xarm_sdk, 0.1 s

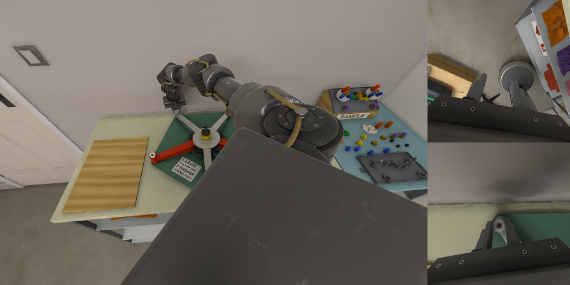R 674 -568 75, 29 -25 -92, -65 -76 0, 24. L 398 311 203, 0 0 -100, -12 -99 0, 51. Base. Head -57 52. Camera 88 -61 710, 34 -52 -79, -84 -54 0
right.set_servo_cartesian([673.5, -567.7, 74.7, -179.8, -22.4, -40.5])
right.set_gripper_position(189)
left.set_servo_cartesian([397.6, 311.4, 203.1, -179.8, -0.1, -6.7])
left.set_gripper_position(392)
base.move(0.0, 0.0, 0.0)
head.move(-57.2, 51.9)

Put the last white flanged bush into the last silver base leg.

right.set_servo_cartesian([672.9, -568.1, 58.6, -180.2, -22.0, -40.2])
right.set_gripper_position(100)
left.set_servo_cartesian([399.2, 310.0, 203.0, -179.8, 0.0, -6.7])
